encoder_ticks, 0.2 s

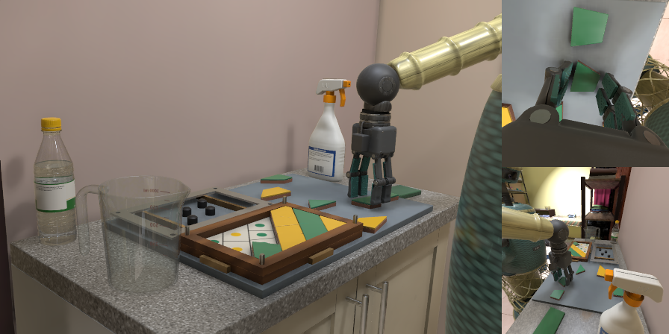R joints 135 44 52 129 -67 -69 -20, 549 -145 44, -1 0 -100, -100 -1 1, 54. Torso joints 477. Camera -199 655 339, 81 -54 -23, -54 -84 3
3581,2546,2639,3517,1291,1266,1815,54,477

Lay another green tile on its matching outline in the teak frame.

3578,2544,2636,3518,1286,1272,1818,36,477
